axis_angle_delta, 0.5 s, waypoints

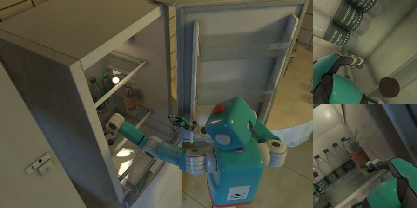R 309 216 1234, -13 99 4, 99 13 8, 63, tips 10 -8 81, 16 69 82, 4 70 83, -7 27 45, -14 25 41. L 308 531 1188, -1 0 -100, -49 -87 0, 63, tips 10 7 81, 16 -69 82, 4 -69 83, -7 -27 44, -14 -25 40. Camera -506 291 2143, 73 -1 -69, -8 -99 -7

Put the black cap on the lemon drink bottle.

right position: 0.0 0.0 0.0; thumb: 0.0 0.0 0.0; index: -0.2 0.0 0.0; middle: 0.0 0.0 0.0; ring: 0.0 0.0 0.0; little: 0.1 0.0 -0.1
left position: -0.4 0.0 -4.0; gripper: 4.8; thumb: 0.0 -1.0 0.1; index: 0.0 0.8 0.1; middle: 0.0 1.0 0.0; little: 0.1 0.0 0.1
